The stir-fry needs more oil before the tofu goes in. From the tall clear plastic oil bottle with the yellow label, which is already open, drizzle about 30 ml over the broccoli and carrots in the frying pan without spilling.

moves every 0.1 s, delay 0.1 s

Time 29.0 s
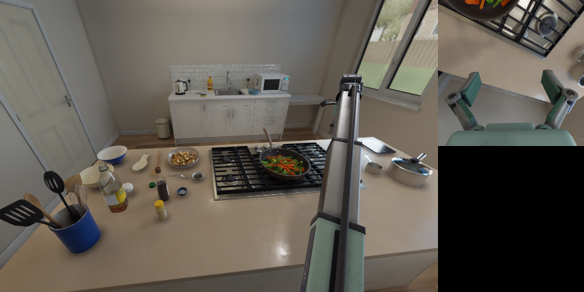C531 R647593441509600498581494558096e631547422

hold
R495500499501498500500
R488501498502496501500
R476502497504492502500
R465504496505489503500
R453505494506487505500
R442506493507485507500
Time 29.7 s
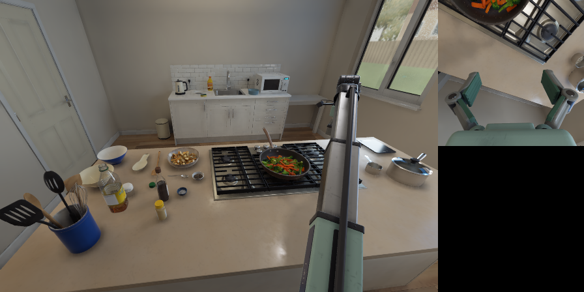C531 R641594441507600502577493563096e626547419

R433507491508484508500
R427508490509484509500
R423508490509485510500
R421508490509486510500
R421508490508486511500
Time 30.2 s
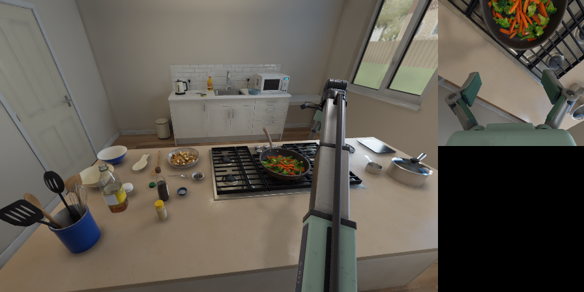C531 R615596437495599514563492577096e608551409

R421508489508487512500
R421508489508487512500
R421508489508488513500
R420508489507488513500
R421508489506489513500
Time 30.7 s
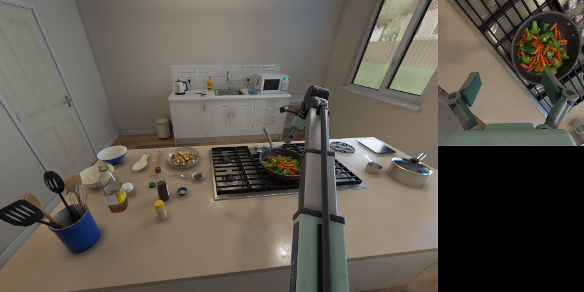C531 R582600433477595522549492587096e589557399

R421508489505489512500
R421508489504490511500
R421508488503490510500
R421508489502490510500
R421508488502490509500
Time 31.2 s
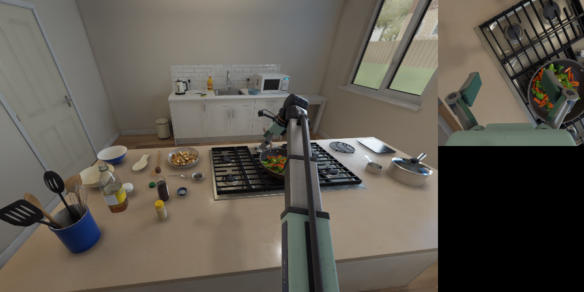C531 R550603429459588524537492593096e569564393

R421508489501490509500
R421509488501491508500
R422509489501491507500
R422509488501491506500
R422508488500491506500
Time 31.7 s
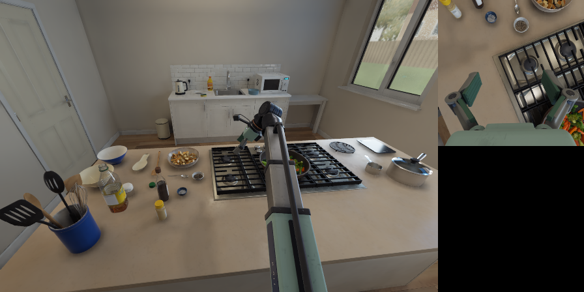C531 R518607424446582519525494597096e547570390

R422508488499491505500
R422508488499491503500
R422508488499491502500
R422508488499492502500
R422508488499492502500
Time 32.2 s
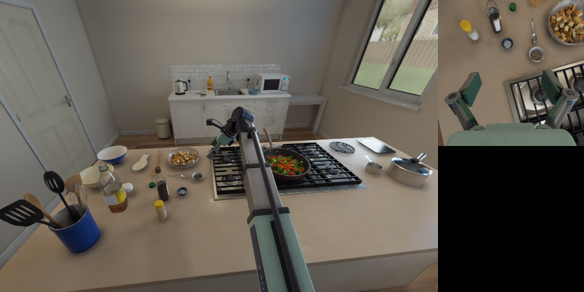C531 R486610419440579511512495599096e523575390

R422508489499492502500
R422508488499492502500
R422508489499492502500
R422508488499492502500
R422507488499492502500
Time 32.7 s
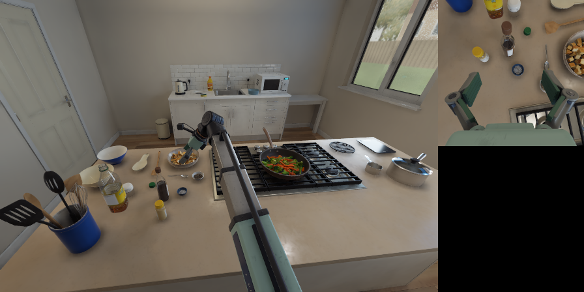C531 R454613414437578503501497600096e497578390

R422507488499492501500
R422508488499492501500
R424508489499492501500
R429508489499493502500
R437507490499493502500
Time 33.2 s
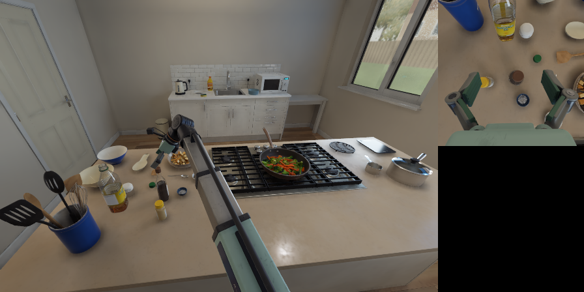C531 R423617410436577495490499599096e470581392

R446507491499494501500
R457506493
R467505495499497501500
R479503497
R489502498
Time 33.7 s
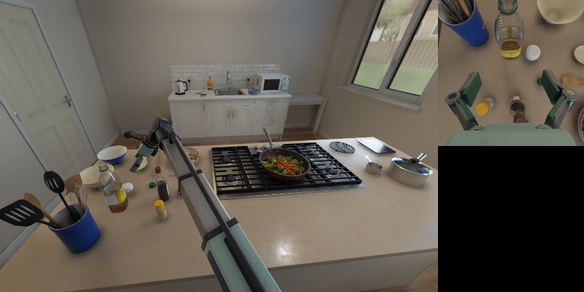C531 R401619406436576489482500598096e451583392

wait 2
R500500500
hold
R498500500
R491500499
R482501497
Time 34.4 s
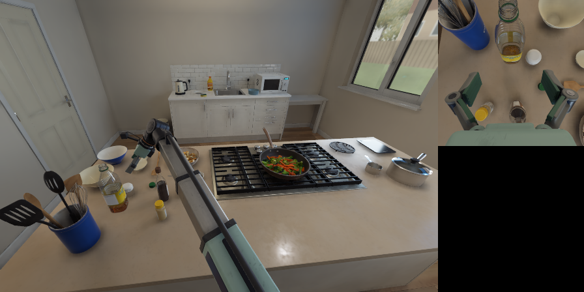C531 R398620406435575488482500598096e448584393

R472503495500500502500
R464507493499500505500
R457514492498500508500
R454522492498500510500
R455531492498499511500
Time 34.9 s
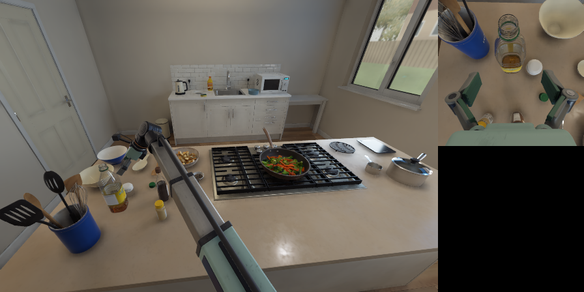C531 R387622404432572487482500598096e440587392

R460538492498500510500
R468542494499500507500
R476542495
R483538497500500502500
R489532498
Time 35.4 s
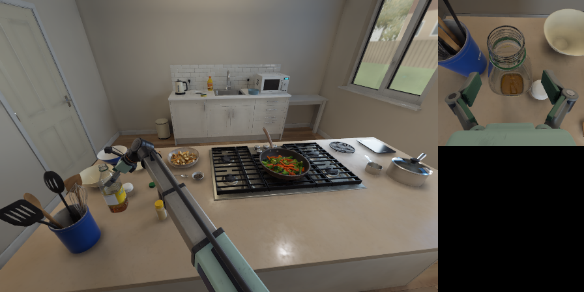C531 R372636401424564485481500598096e430604390

R493525499
R495517499
R498510499
hold
hold
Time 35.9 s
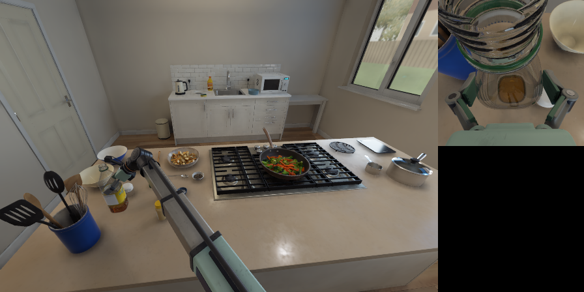C531 R368646400424563485481500598096e428613389

R500500500500500500479
hold
hold
hold
R500501500500500500494
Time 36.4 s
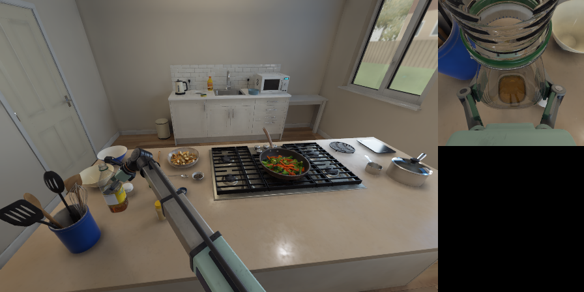C531 R368646400424563485481500598078e427613389

hold
R500499500
R499493500
R500485500
R500473500
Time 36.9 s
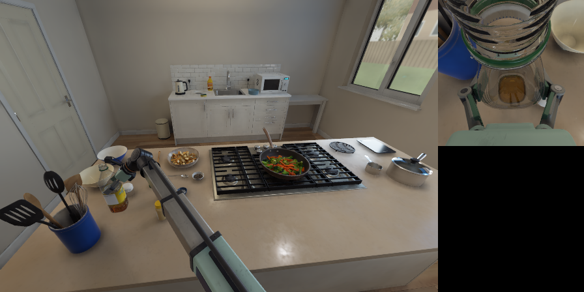C531 R368646400424563485481500598078e428613389

R502463500
R504453501
R507447501
R509447502
R510452502
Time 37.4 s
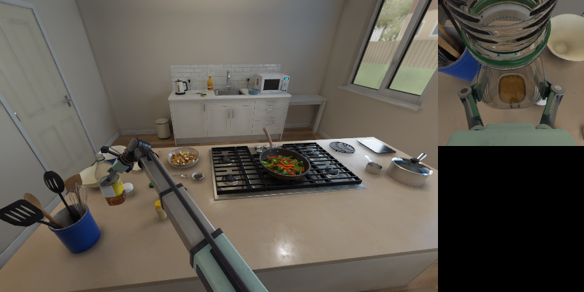C531 R369632400424563485481500598077e428600390

R510460502
R509470502
R506481501
hold
hold
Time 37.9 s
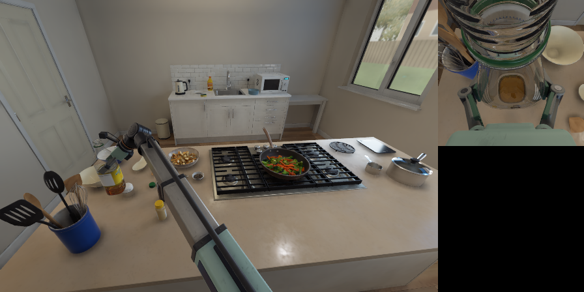C531 R373616401424563485481500598077e431587390

hold
R501499500
R505498501500503500500
R510498504500506500500
R517497511500511500500
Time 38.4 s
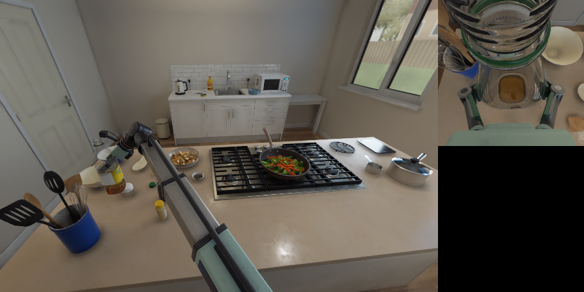C531 R374615401424563486482500598077e432586390

R522497519500515500500
R527496531500518500500
R532496542500520500500
R537497554500521500500
R542498560500522500500
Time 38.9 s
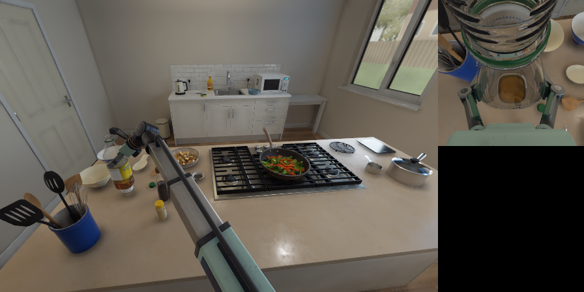C531 R382614410422563501502500600077e441585390

R546500563499522500500
R550501562497522501500
R555503559494522502500
R559505555492521503500
R563506549489520505500
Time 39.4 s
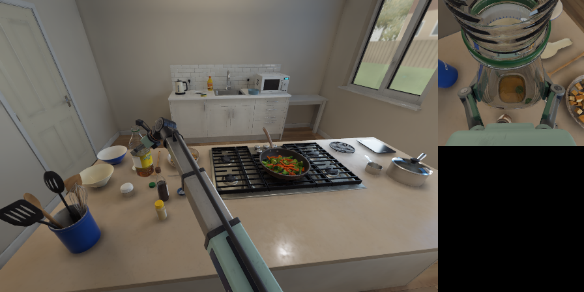C531 R401614435426563523532503595077e455585401

R566506545488519506500
R569507540486519508500
R571507535486518509500
R573508530485517511500
R574509527485517512500
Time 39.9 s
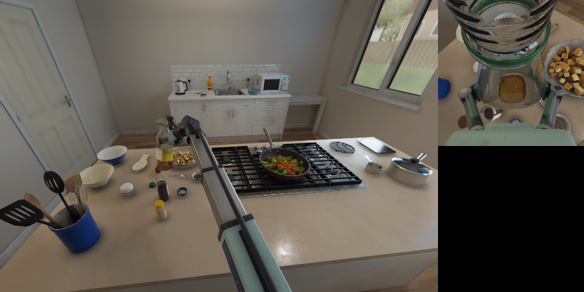C531 R427617453427561532555523581077e478589412

R576509523485517513500
R576508520486516513500
R577507518486516514500
R577508516486515515500
R578508515487515516500
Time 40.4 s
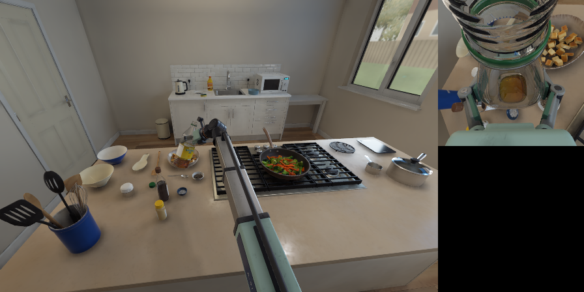C531 R458621463425555537564548559077e506595418

R578508513488515517500
R579507512489515517500
R579507512489515517500
R579507512490515518500
R579506512491515518500
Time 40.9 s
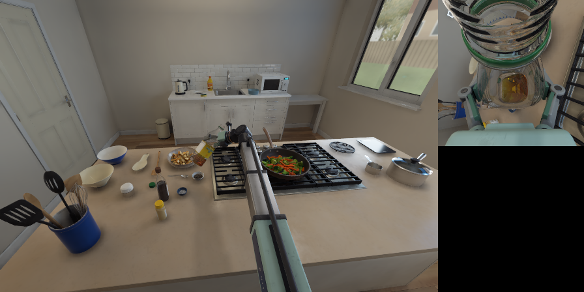C531 R490624468422544544560572536078e535603418

R579506512492515518500
R579506512492516518500
R578506513493516519500
R578505514494516519500
R578506516496517519500
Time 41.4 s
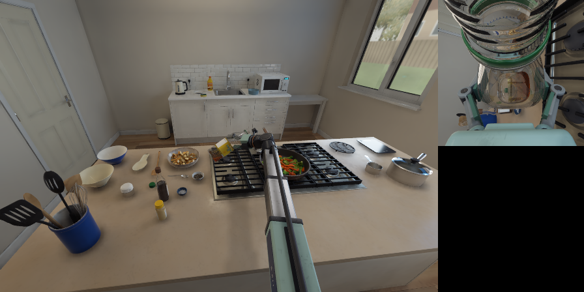C531 R522627473423530557545588515078e562613416

R578505517497517518500
R577506518498518517500
R574506520498519516500
R567506520499519514500
R559507519500518512500
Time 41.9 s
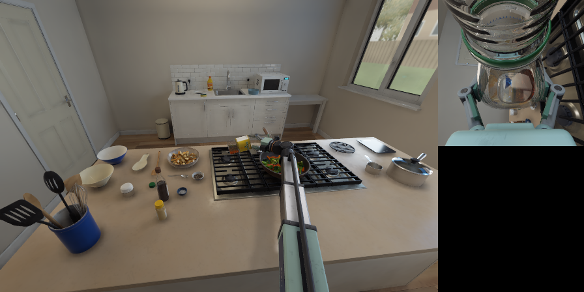C531 R553629480433514573523597502078e584622415

R548507517500517509500
R539507514501515506500
R528507511500512503500
R518506507500509502500
R510503504500506501500
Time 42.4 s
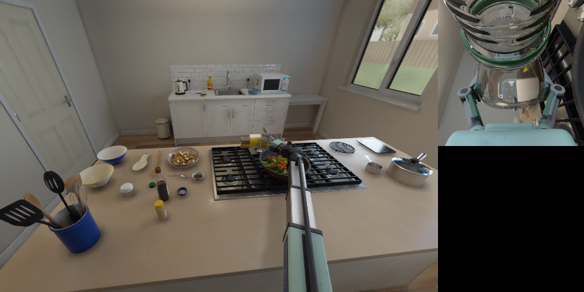C531 R573632487450507586511599498078e593629414

hold
hold
hold
hold
hold
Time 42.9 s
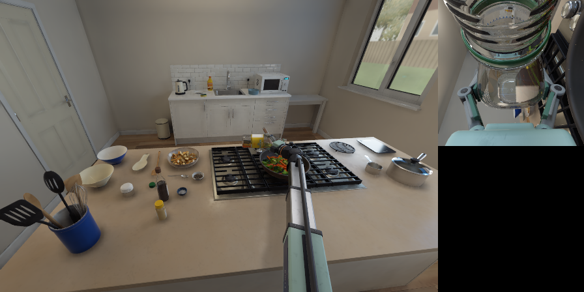C531 R575633488455507589511599498078e593629414

R500500500
R500500500500500501500
hold
hold
R500499500501500502500
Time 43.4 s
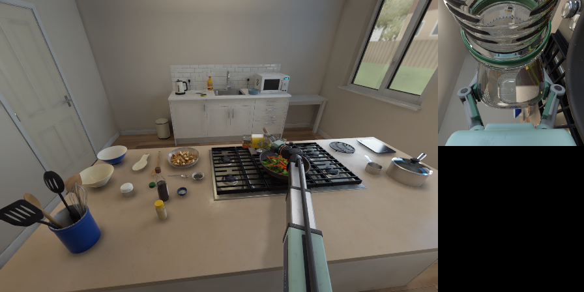C531 R575633488455507589511599498078e593630414

hold
R501498500501500504500
R501497500501500506500
R501496500502500508500
R501496500502500509500
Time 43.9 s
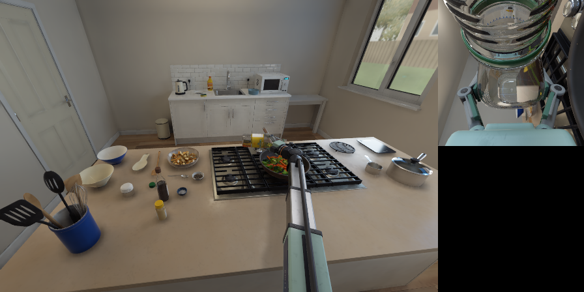C531 R576633488455504589507600499078e593630414

R501496499502500509500
R501496499502500509500
R501497499502500509500
R501497500502500508500
R501498500501500507500
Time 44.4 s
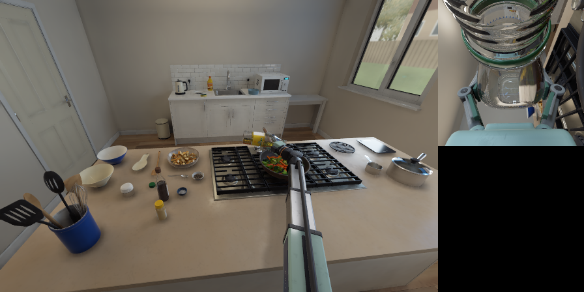C531 R576631488455497589495600501078e594633414

R500498500501500505500
hold
hold
hold
hold
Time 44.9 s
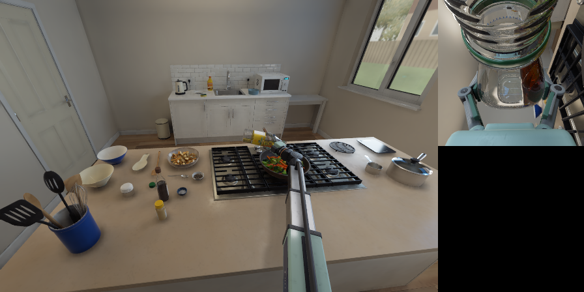C531 R576631488455492589488599502078e594635414

R500499498
R499499496
R499499494
R498499494
R498500493
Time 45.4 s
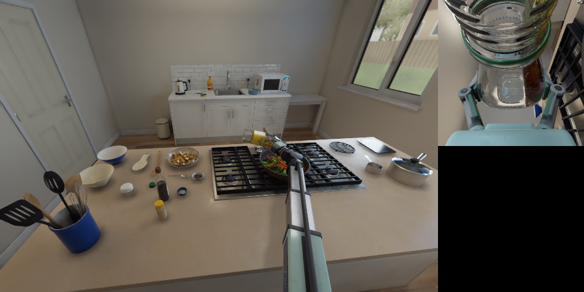C531 R576631487455492589488599503078e593635413

R498500493
R497500493
R497499493
R497499492
R497499492
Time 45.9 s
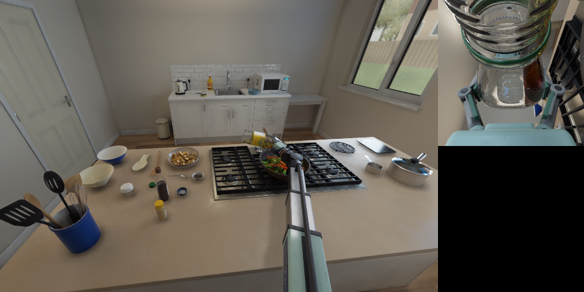C531 R575631485455492589488599503078e593635410

R497499491
R497499491
R497499491
R497500491
R497500491
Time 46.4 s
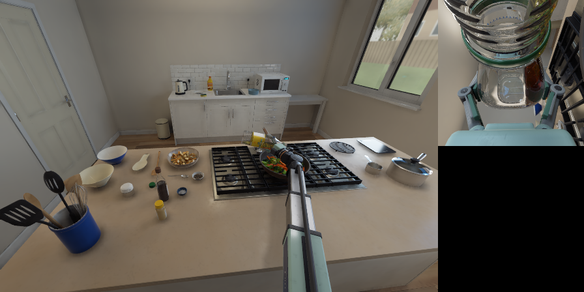C531 R574630481455492589488599503078e591634407

R497500491
R497499491
R497499491
R497499491
R497500491
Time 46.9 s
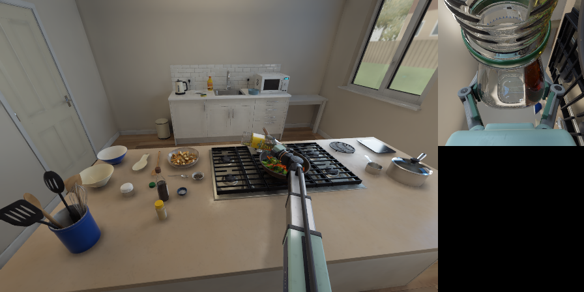C531 R572630477455492589488599503078e590634403

R497500491
R497500491
R497499491
R497499492
R498499492
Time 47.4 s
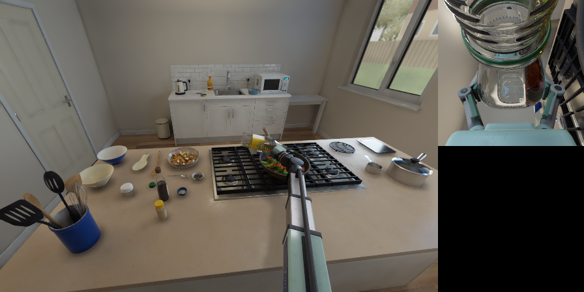C531 R571631474455492589488599503078e589635400

R498499492
R498500492
R497500492
R497500492
R497499492
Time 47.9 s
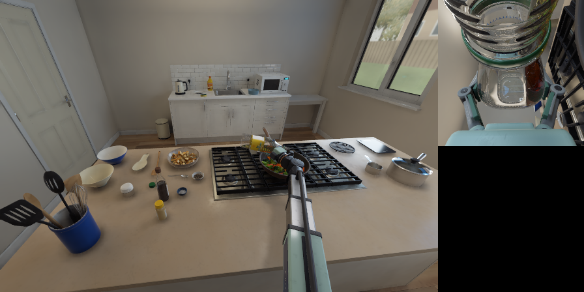C531 R570630471455492589488599503078e588634396

R498499493
R498499493500500499500
R497502494499500497500
R497503494499500494500
R497504496498500492500
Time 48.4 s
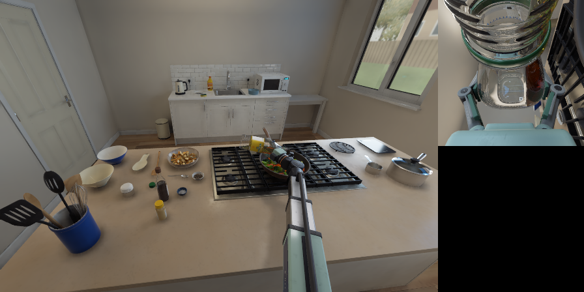C531 R569630468455493589489599502078e587634393

R498504498498500490500
R498503500498500489500
R499503500498500489500
R499502500498500491500
R500501500498500493500
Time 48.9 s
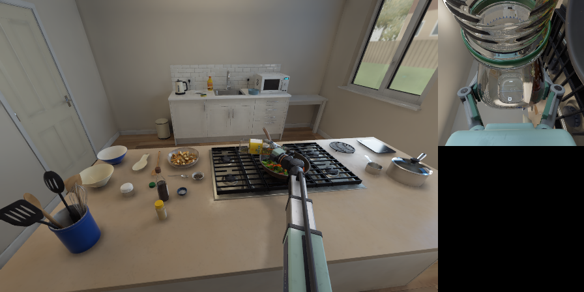C531 R568632467455502589503600500078e586631392

hold
R500500500
hold
hold
hold
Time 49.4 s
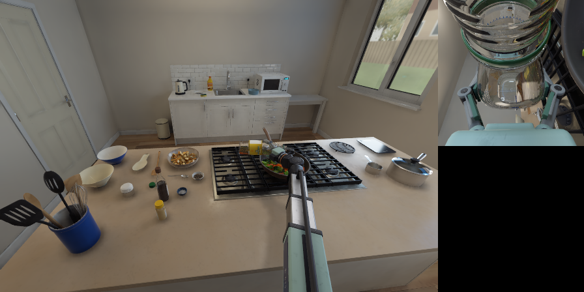C531 R568633467455506589510600498078e586630393

hold
hold
hold
hold
hold
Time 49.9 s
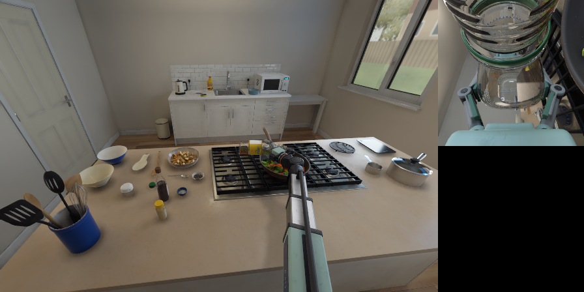C531 R568633467455506589509600498078e586630393

hold
hold
hold
hold
hold
